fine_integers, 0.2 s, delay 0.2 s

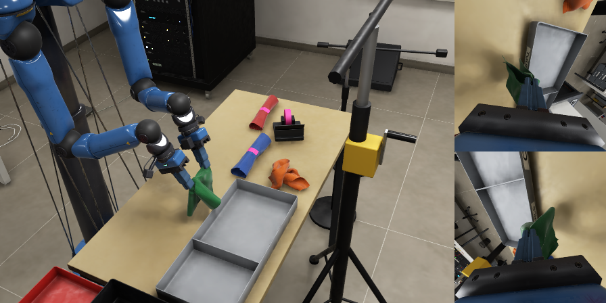R 526 -119 182, 44 13 -89, -90 0 -44, 2. L 524 -9 181, 43 -14 -89, 90 1 44, 3. Base. Camera 1218 -1035 1165, -40 69 -60, 88 47 -6
52589,-11943,18219,-19460,18817,-3178,224,52377,-938,18121,19401,18900,3077,266,0,0,0

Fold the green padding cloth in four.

51798,-11976,16884,-19411,18765,-3253,405,51593,-972,16886,19362,18846,3157,87,9,10,3
